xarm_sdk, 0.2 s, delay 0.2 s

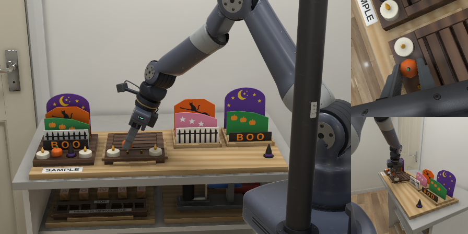R 512 356 73, 17 39 -90, 92 -40 0, 27. Camera -976 774 708, 88 -33 -34, -36 -93 -1
arm.set_servo_cartesian([512.1, 355.6, 73.0, 179.9, -25.4, 66.4])
arm.set_gripper_position(212)

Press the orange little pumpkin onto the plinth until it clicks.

arm.set_servo_cartesian([512.8, 355.4, 70.0, 180.0, -25.4, 66.4])
arm.set_gripper_position(0)
